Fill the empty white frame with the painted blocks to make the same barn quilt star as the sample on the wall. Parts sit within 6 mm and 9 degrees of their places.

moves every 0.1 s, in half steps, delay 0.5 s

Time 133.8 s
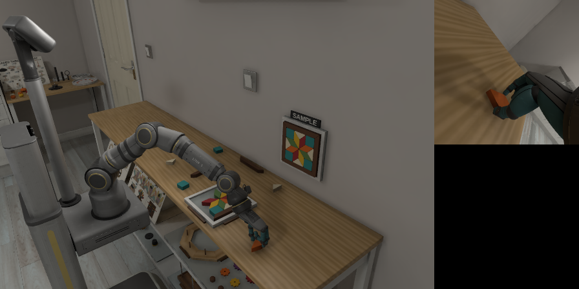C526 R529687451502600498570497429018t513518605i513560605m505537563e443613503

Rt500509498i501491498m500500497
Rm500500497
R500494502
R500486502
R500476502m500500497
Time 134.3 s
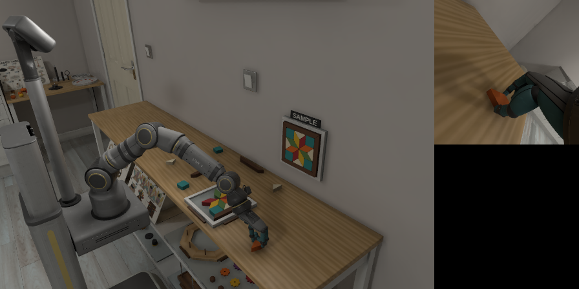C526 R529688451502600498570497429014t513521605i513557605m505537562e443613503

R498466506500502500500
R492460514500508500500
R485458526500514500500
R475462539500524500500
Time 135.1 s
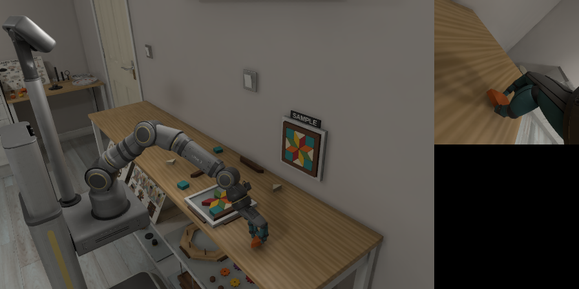C526 R529683451502600498569497428013t512521605i513557605m505537555e442611504

R448498581500548502500
R448500583500548500500
R448500583500550502500
R450500583500548502500
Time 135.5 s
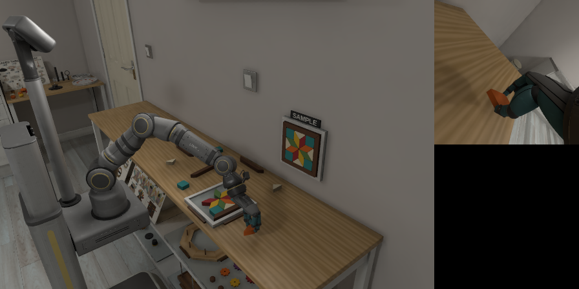C526 R524677459503600497557496418013t512521605i513557605m505537555e438608513

R450500581500548502500
R450500583500548502500e481504540
R448500583500550502500e481504536
R448500583500550502500
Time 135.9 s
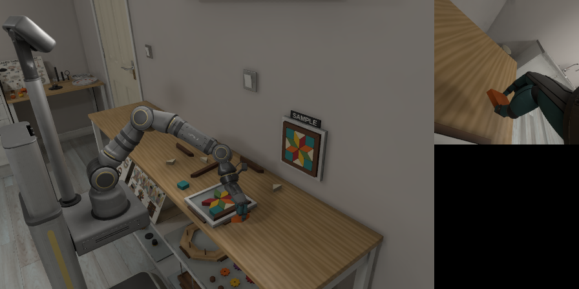C526 R515677473502600497533497406013t512521605i513557605m505537555e434606525

R448500583500550502500
R450500583500548502500
R450500583500548502500
R452502579500546502500
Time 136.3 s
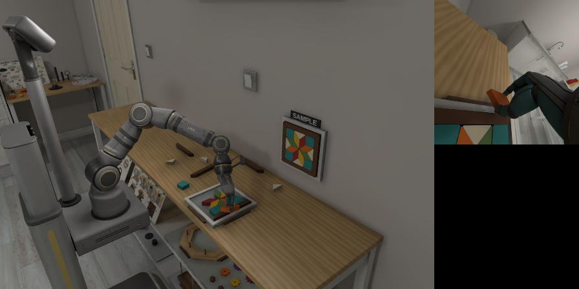C526 R507677486501600497506497400013t512521605i513557605m505537555e430607534

R454502575500544502500
R460504563500536502500
R471508547500528502500
R481512530500518500500
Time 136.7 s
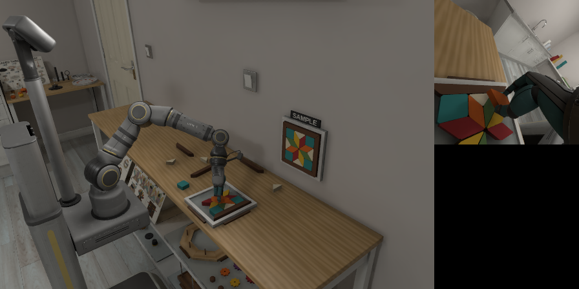C526 R498676500500600497478497403013t512521605i513557605m505537555e427608539

R492516514
R496514506
R500510500
hold
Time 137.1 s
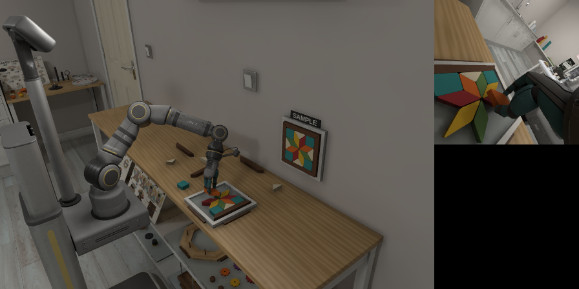C526 R490677512499600497454496411013t512521605i513557605m505537555e425609543

hold
hold
R500500500
hold
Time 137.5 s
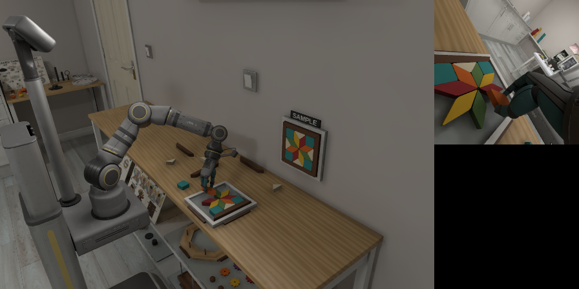C526 R487679516499600497448496415013t512521605i513557605m505537555e425610545

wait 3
R502512500
R502524498502502500500
R502530498
R500526498
R500520500
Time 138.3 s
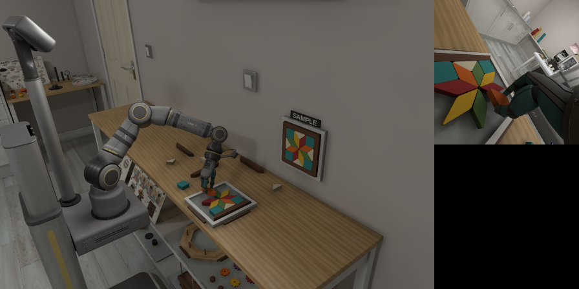C526 R487680516498600497448496415013t512521605i513557605m505537555e425610545

R500514500
hold
hold
hold
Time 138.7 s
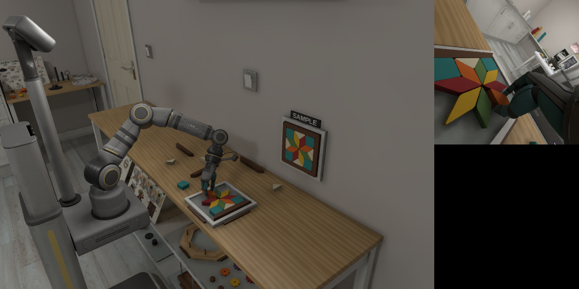C526 R488683516498600497447497415013t512521605i513557605m505537555e426612545

R500500500t501506499i501494499
R500502500t500502500i500498500
Rt500499500i500501500
Rt500499500i500501500
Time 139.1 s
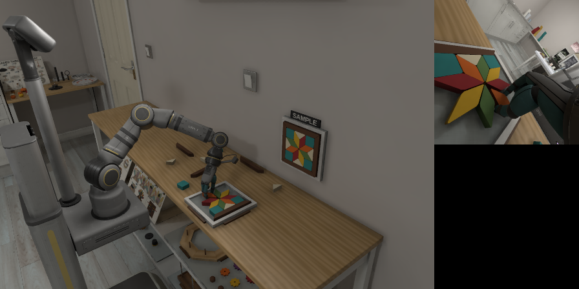C526 R488685516498600498447497415013t512521605i513557605m505537555e427613546

R496500502t500498500i500502500
R492500504t500498500i500502500
R484498510t500496500i500503500
R476498513m500500502
R476498515t500498500m500500504
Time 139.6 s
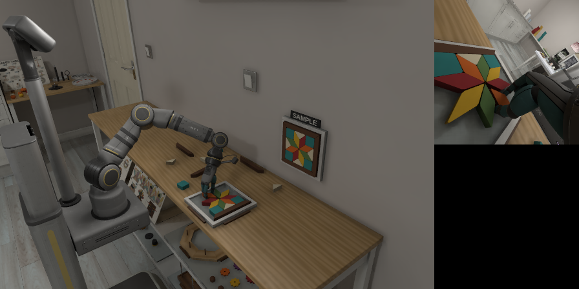C526 R487686516498600498447497415015t512520605i513558606m505537555e427613546

R480498512m500500505
R488500508m500500505
hold
Rt501501500m500500502
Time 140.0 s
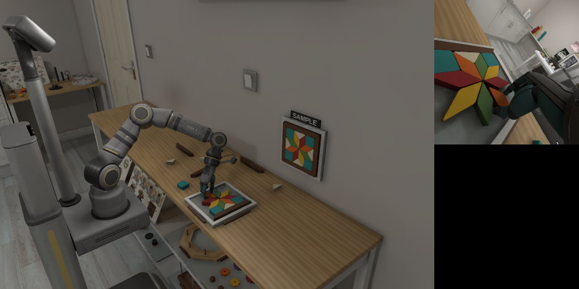C526 R486686517498600498447497415019t512517605i513561606m505537555e426612546

hold
hold
Rt500507500i500494500
hold
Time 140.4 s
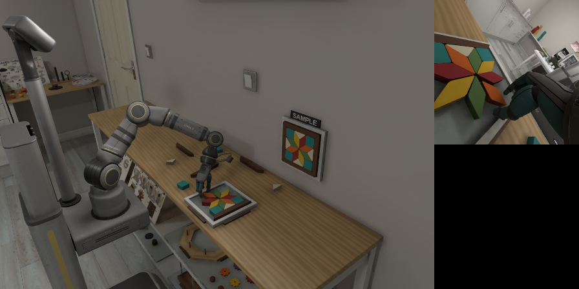C526 R482686519498600498447497415021t512516605i513562606m505537561e422610546

Rt500506500i500494500
Rt500505499i500495499
Rt500508498i501492498m500500499
Rt500501500i500499500m500500501
hold
Rm500500501
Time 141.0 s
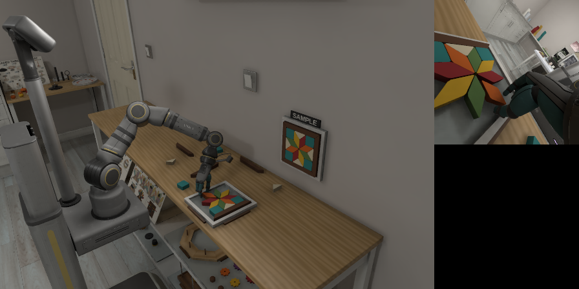C526 R482686519498600498447497415014t513521605i513558606m505536562e422610547

Rt500498500
hold
hold
R506498496
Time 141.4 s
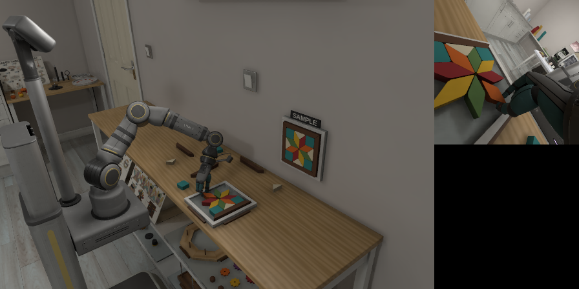C526 R482686519498600498447497415004t513527604i513552605m505536561e422610547

R512498492
R518500488
R518500488
R516500488
R514500490
R510500492
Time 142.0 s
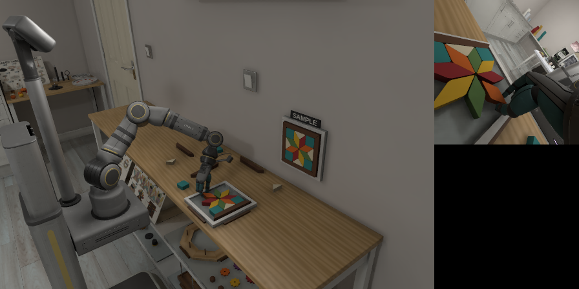C526 R483686519498600498447497415009t513524604i513554605m505536562e422610547

hold
hold
hold
hold
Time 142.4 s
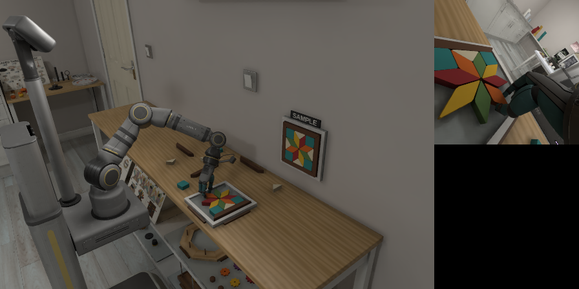C526 R486686517498600498447497415009t513524604i513554606m505536562e425612546

R504500498
R504500496
hold
R502498498
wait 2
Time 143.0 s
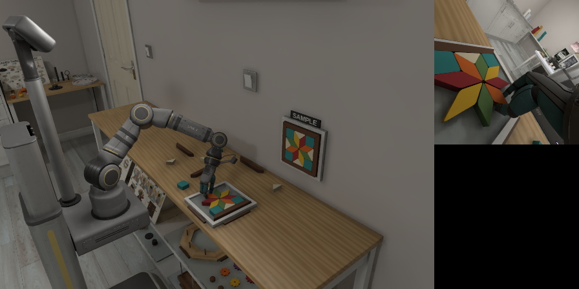C526 R487686516498600498447497415009t513524604i513554606m505536562e426612546

hold
R498498500t500498500i500503500
R496496502t500492500i500508500
R496488502t500487500i500513500
R498480502
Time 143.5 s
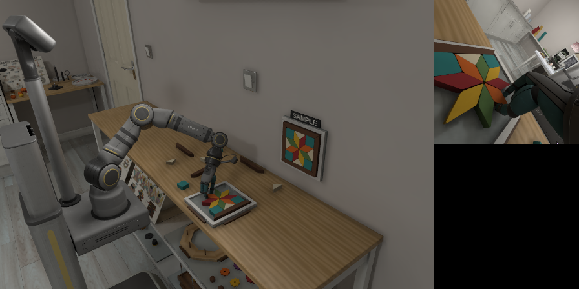C526 R487686516498600498447497415009t513524604i513554606m505536562e426612546

R502470502498498500500
R508464502498496498500
R520462504498490496500
R532466507498484496500
R550478511496474492500
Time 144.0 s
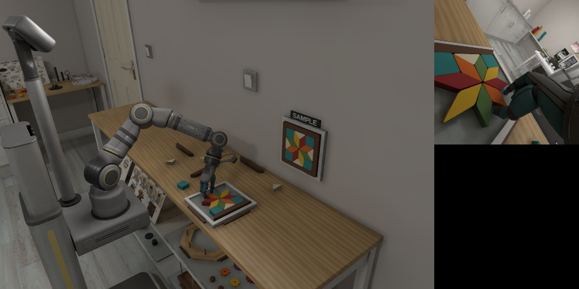C526 R486685516498600498447497415022t513515605i513564606m505536563e426612546

R564490514494466490500
R574496516494460488500
R580498516494458486500
R584500516496456486500
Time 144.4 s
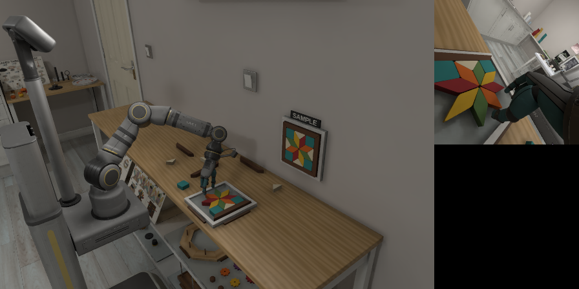C526 R488679517500600497450497414029t513511604i513568606m505536563e424610545

R584500516496456484500
R584500516498456484500
R584500516498456484500
R584500516500456484500
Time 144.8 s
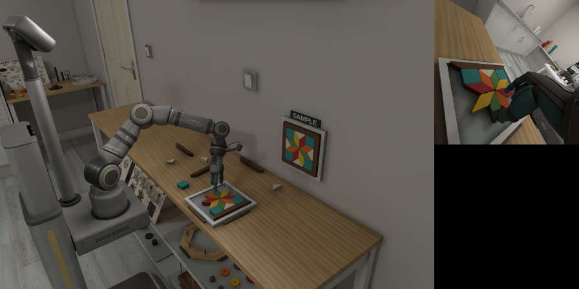C526 R499677519506600494467497406029t513511604i513568606m505536563e426612546

R584500516500456484500
R584500516502456484500
R584500514502456484500
R584500514504456484500
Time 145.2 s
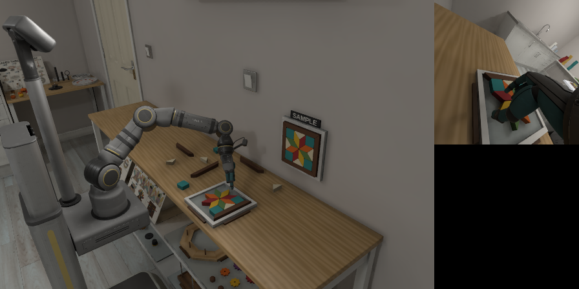C526 R513677522515599495491497400029t513511604i513568606m505536563e428615546

R586500514504454482500
R586500514506454484500
R584500514506456484500
R580500512508458486500
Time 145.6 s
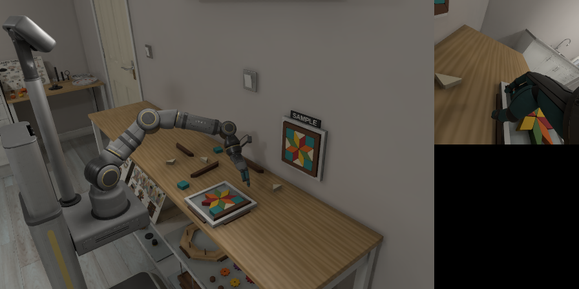C526 R527677525524597501516497401029t513511604i513568606m505536563e432617545

R572502512508462488500
R558508507506470490500
R540516505504480492500
R522522503502488494500
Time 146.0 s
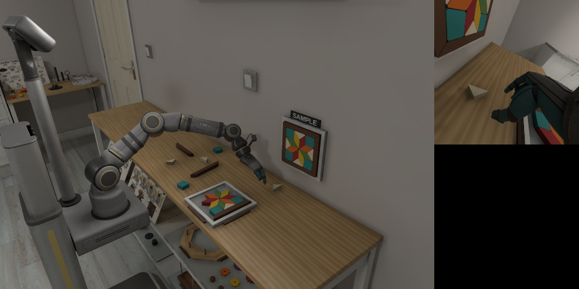C526 R541677528531595510540496408029t513511604i513568606m505536563e436619542

R510520502
R502516500
R500508500502500500500
hold
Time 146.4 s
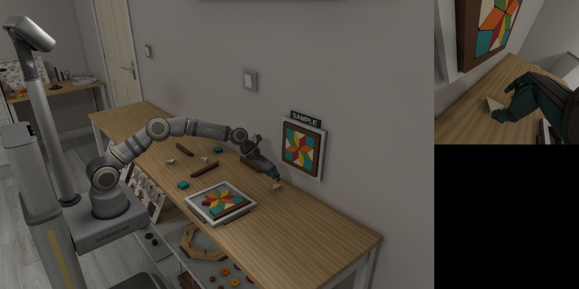C526 R553678530534592520558497418029t513511604i513568606m505536563e442623536

hold
hold
hold
hold
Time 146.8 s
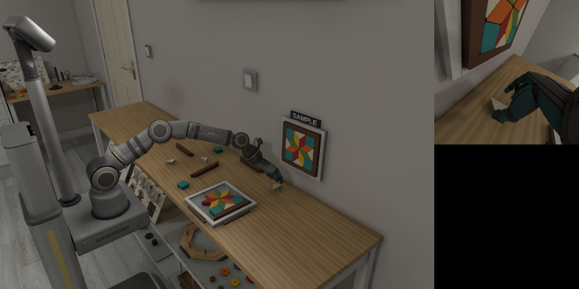C526 R555681531535591522561496421029t513511604i513568606m505536563e444625535

R500514500t500506500i500495500
R502526500
R502536500i500495500
R502532500t500504500i500494500
R500526498t500504500i500494500
R500516498t500504500i500494500
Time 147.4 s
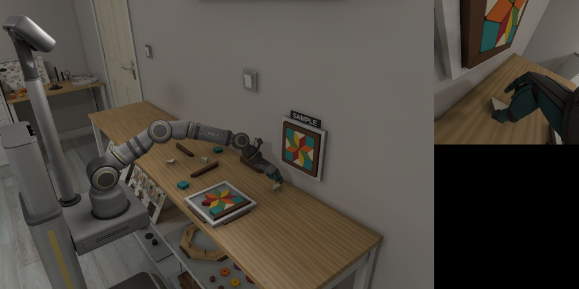C526 R555681531534591522560497420029t513511604i513568606m505536563e444625534

Rt500504500i500494500
R500502500t500504500i500494500
Rt500505500i500494500
Rt500503499i500496498m500500499
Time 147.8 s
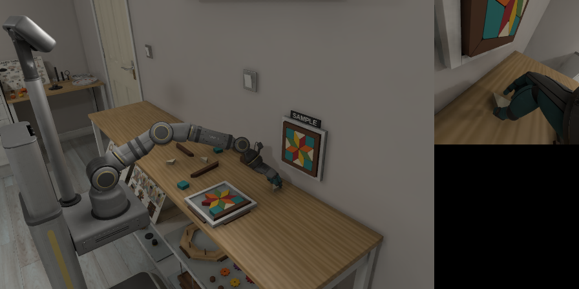C526 R555686531534591522560497420019t513517605i513561606m505536563e445627535

Rt500506498i501493497m500500497
hold
Rt500509499i501492499m500500497
Rm500500497
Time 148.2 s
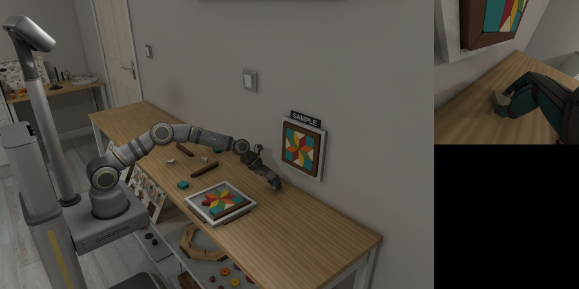C526 R555688531534591522560497420013t513520605i513556606m505536563e445628535

R500494500
R500486500
R498476498498498500500m500500498
R496466498498494500500
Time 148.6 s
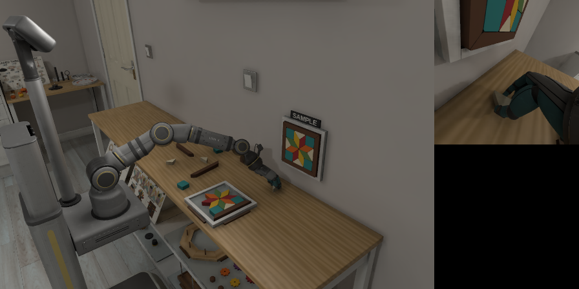C526 R555688531534591522560497420013t513520604i513554605m505537560e445628535

R488460496500488500500
R478458491500476500500
R464462487502462502500
R450470483500446502500
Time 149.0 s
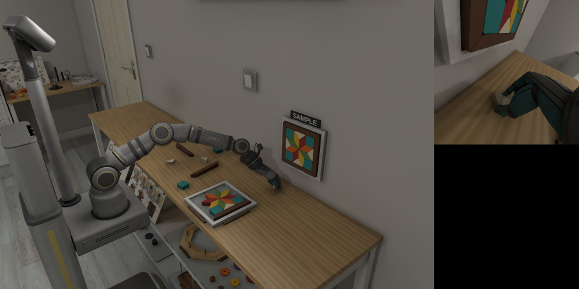C526 R555687531534591522560497420012t512521605i513555606m506537557e445627535

R438480481502434502500
R432488480500426500500
R428492480500422500500
R428494482500420500500
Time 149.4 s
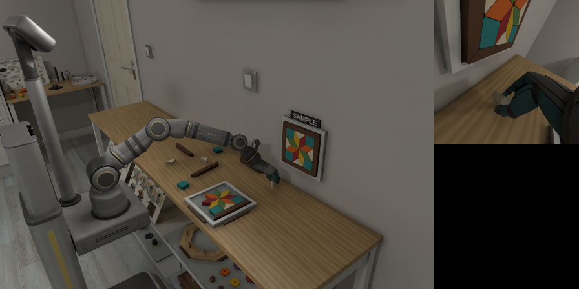C526 R553680530533591525567496426012t512521605i513555606m506537556e442622534

R428492482502418500500
R428492480502418500500
R430490480504418498500
R430492480504418500500
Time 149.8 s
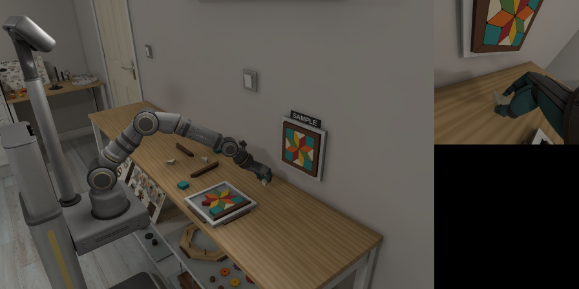C526 R542678527521592535589497455012t512521605i513555606m506537556e437607520

R432494480504420500500
R436496480504426500500
R446500483502438500500
R458506487502454502500
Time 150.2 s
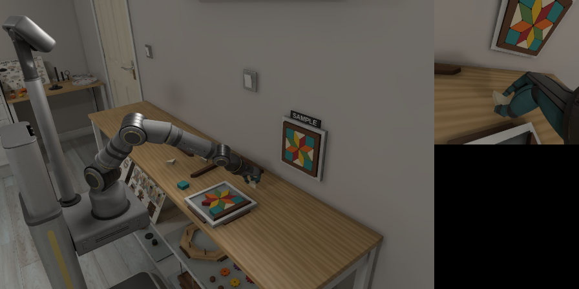C526 R529678524503592539600497499012t512521605i513555606m506537556e432604494

R474512493502470502500
R486516496502484502500
R496514500
R500510500
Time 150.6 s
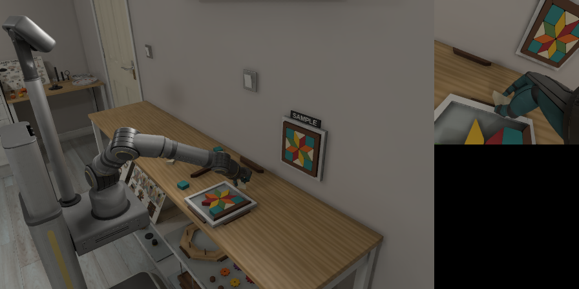C526 R518677521487592537591496542012t512521605i513555606m506537556e429609478

hold
R500502500
hold
hold
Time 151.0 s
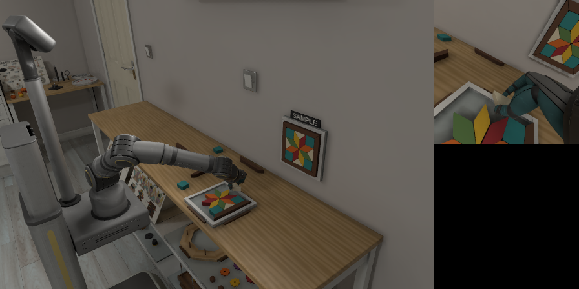C526 R513679520480591535582496557012t512521605i513555606m506537556e430612473

hold
hold
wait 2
R502504502500500502500
R504508502498500506500
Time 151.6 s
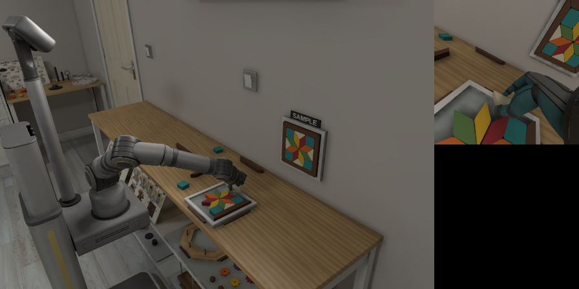C526 R513680520479591535582496557012t512521605i513555606m506537556e430613473

R504514502
R502520502
R500524502
R500524502
R502518502
R502512500
R500506500
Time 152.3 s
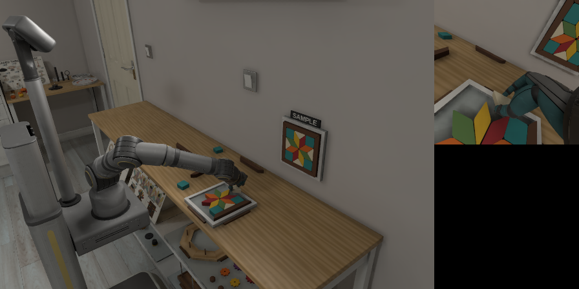C526 R513681520477591534582499557012t512521605i513555606m506537556e431614473

hold
hold
hold
R500502500t501506498i501494498m500500499
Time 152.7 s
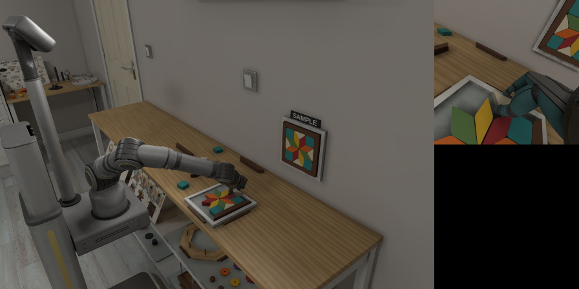C526 R513685520477591534582499557012t512521605i513555606m506537556e433615473

Rt500502500i500498500
R502502502498500504500t500499500i500501500m500500501
R502500502494500510500t500499500i500501500m500500501
R504498504486500520500t500498500i500502500
R506496504481500528500t500498500i500503500
R504494504477500529500t500495500i499508500m500500501
R500494500479500528500t501497499i500508499m500499503
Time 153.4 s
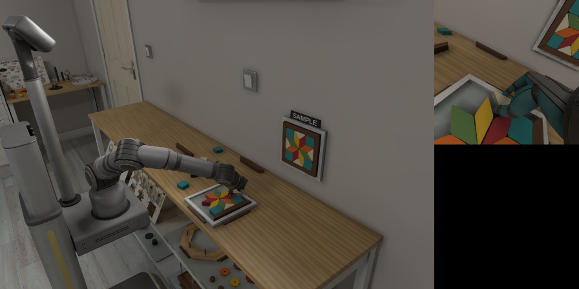C526 R513685520477591534582499557013t512520605i513555606m506537555e433616473

R492494494486500518500t501500499i500508499
R484498490m500500504
R480500486498500504500t500502500m500501503
R478502485i500499500m500501503
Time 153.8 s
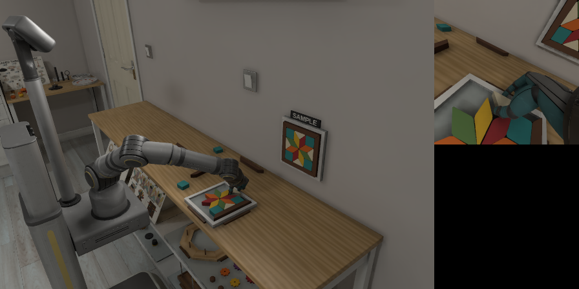C526 R514685520467590528581512557016t512518605i513556606m506537556e435615477

R484500490i500497500e488496488
hold
Ri500498501
R500500498
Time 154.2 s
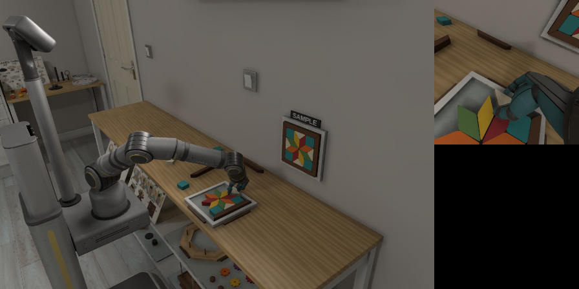C526 R512684519458589521580524556021t513517604i513564605m506536560e438615482

Ri500499500
hold
hold
hold
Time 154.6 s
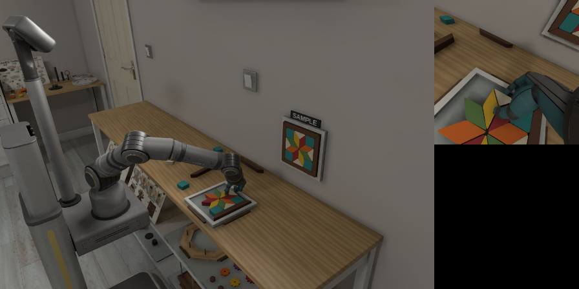C526 R509684517458588521579525556019t513517604i513562605m506537562e436614481

R502496504t500497500i500504500
R506490506t500491500i500509500
R506484504t500487500i500513500
R504478504
R500470506
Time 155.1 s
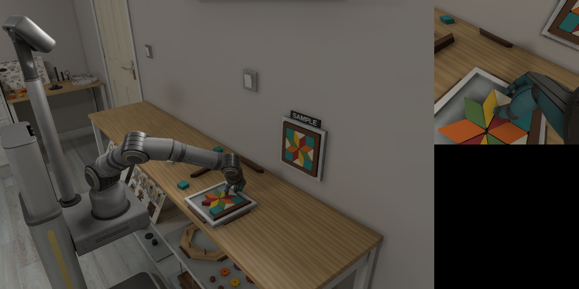C526 R509684517458588521579525556019t513517604i513561605m506537562e436614480

R498464516500500498500
R495470534498502496500
R491478556496502492500
R488490586494502488500
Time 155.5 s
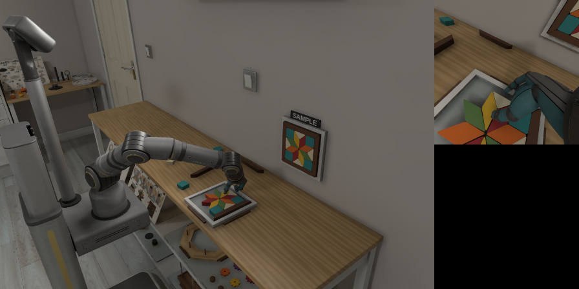C526 R510683517458588521579525556033t513508605i513571605m506537562e436614481

R483494610494502486500
R481498630492504484500
R479498640492506482500
R477498643492506482500
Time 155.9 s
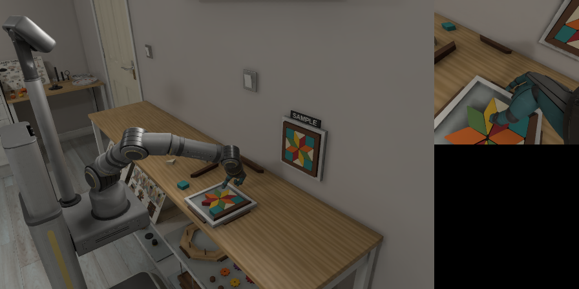C526 R510678520459589520580524555039t513504604i513574605m506537562e435611482

R479498644492506482500
R479498644492504482500
R479498646492504480500
R477498645490504480500
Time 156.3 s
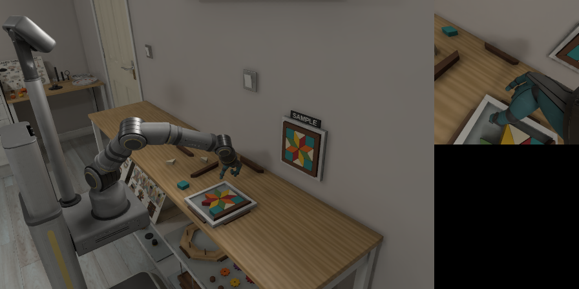C526 R507677538467593517583520553039t513504604i513574605m506537562e432605489

R477498645490506480500
R479498646490506482500
R479498646490506482500
R479500646490504482500
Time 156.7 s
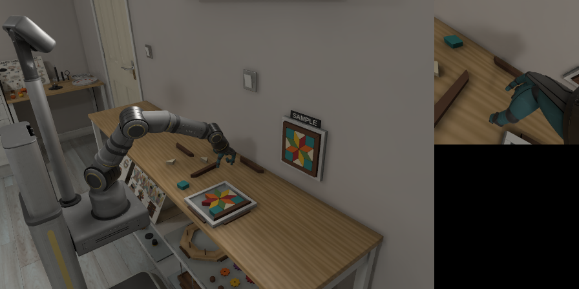C526 R504677562477596514586513549039t513504604i513574605m506537562e430601501

R479498644490504480500e492534600
R481500636490504482500
R481502622492504484500
R486510594494504486500
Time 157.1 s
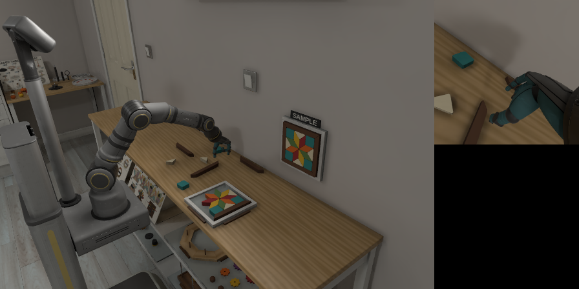C526 R500677586488599509588507546039t513504604i513574605m506537562e429600517

R490516566496504490500
R495520536
R498518516
R500514502
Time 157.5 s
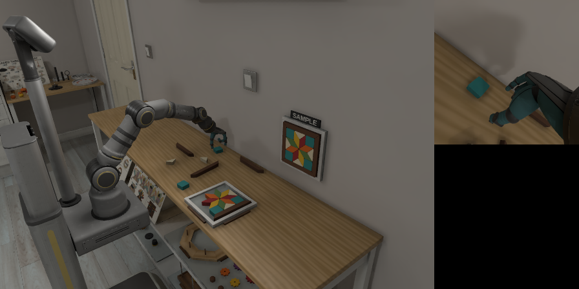C526 R496677610498600504590500544039t513504604i513574605m506537562e427605534

hold
R502504498
hold
hold
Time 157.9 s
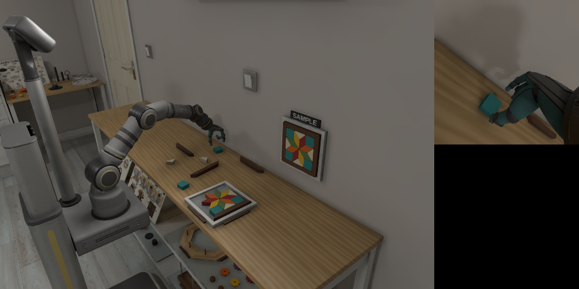C526 R495679621503600501590497542039t513504604i513574605m506537562e426612545

hold
hold
hold
hold
